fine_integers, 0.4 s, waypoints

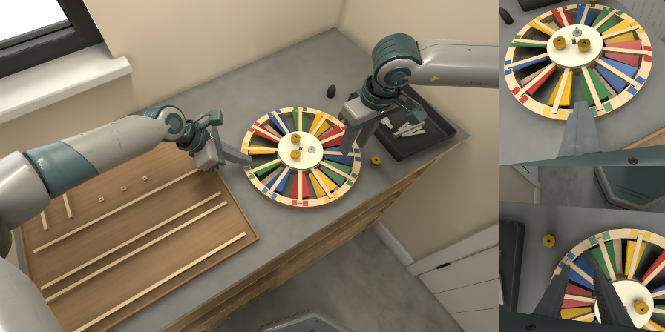R 574 -219 946, 1 0 -100, -17 99 0, 40. L 639 43 904, -3 -62 -79, -100 5 0, 0. Base. Camera 248 128 1549, 49 -12 -86, -28 -96 -3
57415,-21945,94597,-2663,31234,34,3965,63946,4288,90382,17876,-18782,6222,0,0,0,0

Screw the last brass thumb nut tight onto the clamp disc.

55427,-28653,94263,-15891,27093,-11,3965,63876,4298,90032,17898,-18797,6146,0,-1,-4,-4
